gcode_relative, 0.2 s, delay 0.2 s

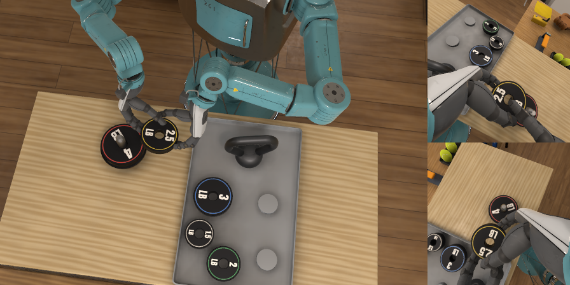R 578 21 189, 12 76 -64, 23 -65 -73, 85, tips 15 -3 124, 21 96 126, 4 98 125. L 563 74 182, 38 -72 -57, -31 -69 66, 85, tips 15 3 124, 21 -96 125, 3 -98 125. Base. Camera 905 389 1313, -31 -16 -94, -50 87 1

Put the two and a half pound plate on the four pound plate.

T1 G91 G1 X16.1 Y-34.6 Z-1.8 A0.0 B0.0 C0.0 S70.5
T2 G91 G1 X15.3 Y-34.5 Z-1.1 A0.0 B0.0 C0.0 S70.0
T2 M100 (index) 0.2 -1.2 -0.3
